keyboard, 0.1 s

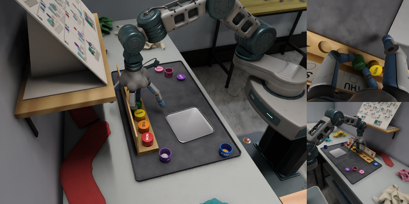R -71 593 630, 0 100 0, -13 0 -99, 37, tips 0 -26 156, 98 0 156, 0 30 157, -97 0 155. Base. Camera 650, -1 69 73, 100 1 0

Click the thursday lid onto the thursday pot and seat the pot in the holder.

> z5 thumb 0 -1 0 ring -1 0 0
